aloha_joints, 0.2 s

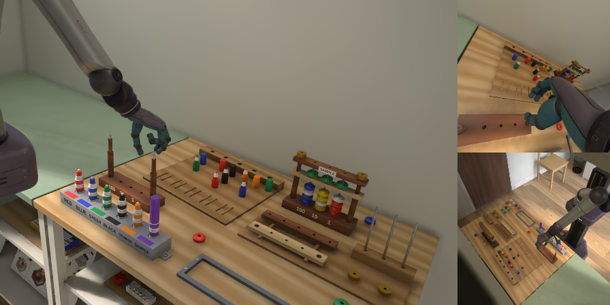R joints -42 48 -37 120 -2 -10 48, 511 26 148, 1 -1 -100, 91 -41 1, 33, tips 15 23 124, 24 71 125, 7 71 125, -10 40 66, -21 39 59. Torso joints 761. Base. Camera -162 -701 616, 75 51 -42, 60 -79 11
[-0.733, 0.836, -0.646, 2.100, -0.038, -0.175, 0.843, 0.34, 0.015, 0.023, 0.124, 0.024, 0.071, 0.125, 0.007, 0.071, 0.125, -0.010, 0.040, 0.066, -0.021, 0.039, 0.059, 0.761, 0.000, 0.000, 0.000]

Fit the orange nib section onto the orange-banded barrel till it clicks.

[-0.449, 0.860, -0.510, 1.898, -0.172, -0.118, 0.785, 0.34, 0.015, 0.023, 0.124, 0.024, 0.071, 0.125, 0.006, 0.070, 0.125, -0.010, 0.040, 0.066, -0.021, 0.039, 0.059, 0.761, 0.000, 0.000, 0.000]
